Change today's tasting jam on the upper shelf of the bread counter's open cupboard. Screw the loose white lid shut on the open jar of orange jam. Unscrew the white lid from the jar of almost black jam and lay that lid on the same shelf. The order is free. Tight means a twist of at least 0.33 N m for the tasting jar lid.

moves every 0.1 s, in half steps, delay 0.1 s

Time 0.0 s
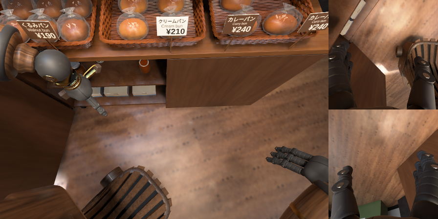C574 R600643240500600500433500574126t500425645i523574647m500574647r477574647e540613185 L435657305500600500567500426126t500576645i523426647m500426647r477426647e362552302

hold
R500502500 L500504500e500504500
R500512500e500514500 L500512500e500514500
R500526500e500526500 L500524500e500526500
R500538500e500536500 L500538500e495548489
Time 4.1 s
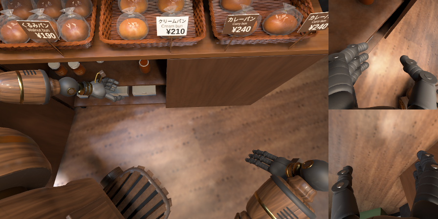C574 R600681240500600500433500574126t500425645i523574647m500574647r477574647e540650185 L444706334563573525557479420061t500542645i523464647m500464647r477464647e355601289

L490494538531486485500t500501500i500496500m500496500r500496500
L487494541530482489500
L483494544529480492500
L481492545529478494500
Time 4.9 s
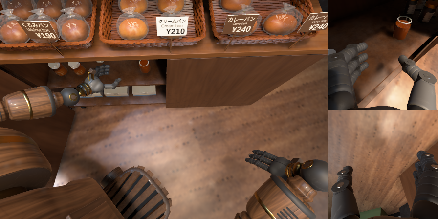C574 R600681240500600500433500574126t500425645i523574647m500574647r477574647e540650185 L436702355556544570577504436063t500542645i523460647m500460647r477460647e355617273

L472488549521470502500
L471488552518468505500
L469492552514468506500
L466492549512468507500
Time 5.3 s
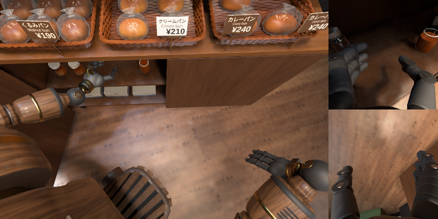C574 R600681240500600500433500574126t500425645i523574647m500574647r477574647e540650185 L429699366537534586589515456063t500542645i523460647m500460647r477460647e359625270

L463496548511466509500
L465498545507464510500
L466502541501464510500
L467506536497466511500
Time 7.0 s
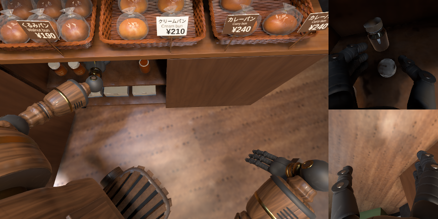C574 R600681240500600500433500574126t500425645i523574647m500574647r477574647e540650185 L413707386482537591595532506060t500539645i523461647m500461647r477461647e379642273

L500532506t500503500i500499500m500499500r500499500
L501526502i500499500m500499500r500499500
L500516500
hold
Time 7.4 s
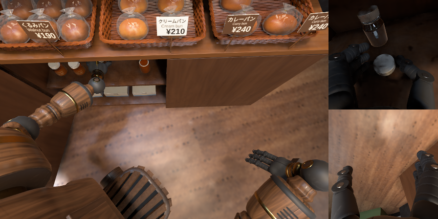C574 R600681240500600500433500574126t500425645i523574647m500574647r477574647e540650185 L413714388482537591595532506055t500536645i523463647m500463647r477463647e385646273

hold
Lt500500501i500501500m500501500r500501500
Lt500496500i500509500m500509500r500509500
Lt500495500i500510500m500510500r500510500
Lt500495500i500505500m500505500r500505500
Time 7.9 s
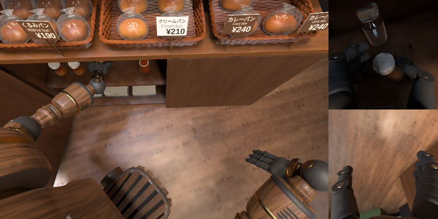C574 R600681240500600500433500574126t500425645i523574647m500574647r477574647e540650185 L413715387482537591595531506052t500536645i523466647m500466647r477466647e386647273

Lt500495500i500504500m500504500r500504500
Lt500495500
Lt500494499i500504499m500504499r500504499
Lt500487496i500508498m500508498r500508498
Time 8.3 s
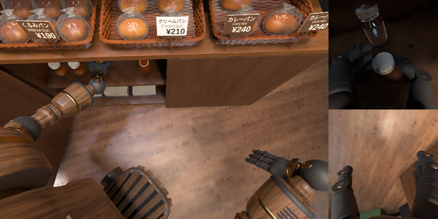C574 R600681240500600500433500574126t500425645i523574647m500574647r477574647e540650185 L413715387482537591595532506042t500531645i523472647m500472647r477471647e386647273

Lt500484495i500509498m500509498r500510498
Lt500488497i500506499m500506499
Lt500492499
L500492500t500497500i500500501m500500501r500510499
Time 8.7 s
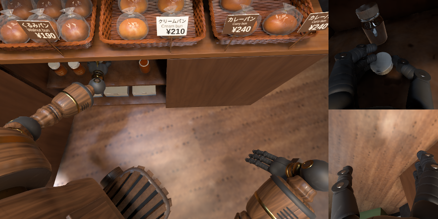C574 R600681240500600500433500574126t500425645i523574647m500574647r477574647e540650185 L413715387482537591595532506028t500525643i523480645m500480645r477469647e386647273

L500480500t500499500i500498501m500498501r500509499
L500470500t500500501i500497501m500497501r500507499
L498464501t500501500i500497501m500497501
L500470500
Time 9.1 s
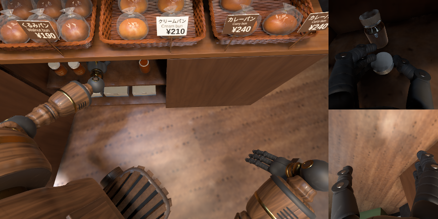C574 R600681240500600500433500574126t500425645i523574647m500574647r477574647e540650185 L412711387482537591595532506033t500528645i523478646m500478646r477471647e383645273

Li500498501m500498501r500505499
L500496500t500499500i500498500m500498500r500504499
Lt500499500
hold
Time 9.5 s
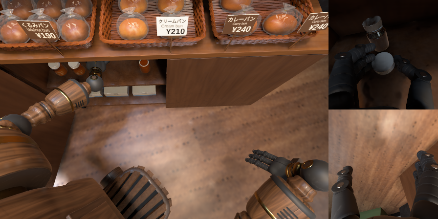C574 R600681240500600500433500574126t500425645i523574647m500574647r477574647e540650185 L413708387482537591595532506037t500530645i523476647m500476647r477472647e380643274

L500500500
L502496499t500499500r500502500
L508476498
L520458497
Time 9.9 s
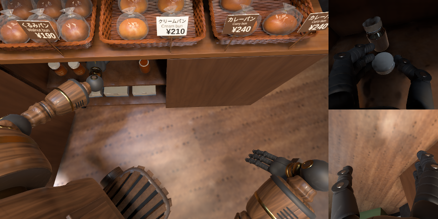C574 R600681240500600500433500574126t500425645i523574647m500574647r477574647e540650185 L413707387482537591595532506038t500531645i523475646m500475646r477472647e380643274

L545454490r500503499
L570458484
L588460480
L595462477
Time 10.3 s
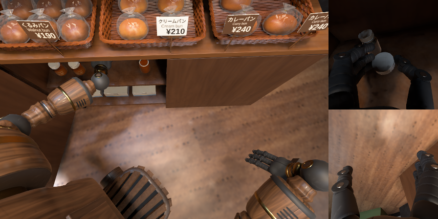C574 R600681240500600500433500574126t500425645i523574647m500574647r477574647e540650185 L425697385482537591595532506039t500531645i523475646m500475646r477472647e380643274

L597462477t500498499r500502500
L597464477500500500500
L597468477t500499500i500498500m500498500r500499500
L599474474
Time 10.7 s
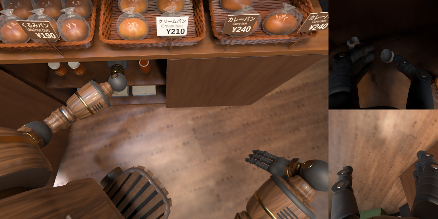C574 R600681240500600500433500574126t500425645i523574647m500574647r477574647e540650185 L447689379482537591595532506037t500529645i523475646m500475646r477474646e393651270

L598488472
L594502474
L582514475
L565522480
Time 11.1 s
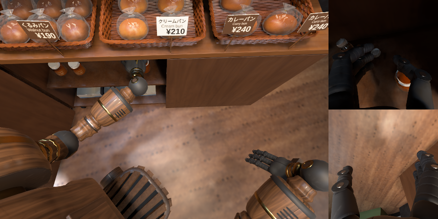C574 R600681240500600500433500574126t500425645i523574647m500574647r477574647e540650185 L468688374482537591595532506039t500529645i523473646m500473646r477473646e413659263

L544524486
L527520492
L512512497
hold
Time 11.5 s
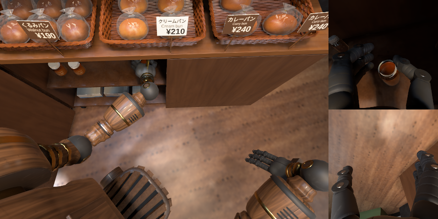C574 R600681240500600500433500574126t500425645i523574647m500574647r477574647e540650185 L477692371482537591595532506039t500529645i523473646m500473646r477473646e425661259

hold
hold
hold
L491488513500502500500t500505500i500494500m500494500r500495500
L481480528t500512500i500488500m500488500r500488500
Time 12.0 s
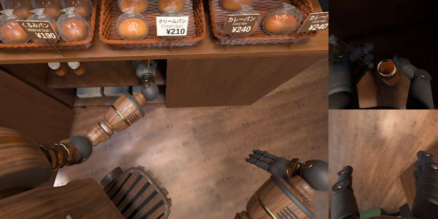C574 R600681240500600500433500574126t500425645i523574647m500574647r477574647e540650185 L477692371482537591595532505039t500529645i523473646m500473646r477473646e425661259

L467482545500504500500
L455488560500506500500i500492500m500492500
L441504571500508500500
L431520571500510500500
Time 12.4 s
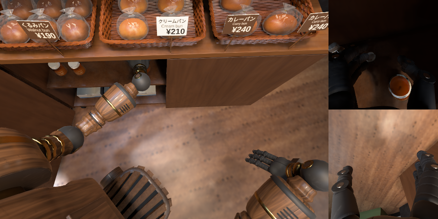C574 R600681240500600500433500574126t500425645i523574647m500574647r477574647e540650185 L468689383486537592595532502061t500540645i523462646m500462646r477462646e418659267

L425536565500510500500
L425544558499510498500
L432548548500510500500
L443548541500508500500
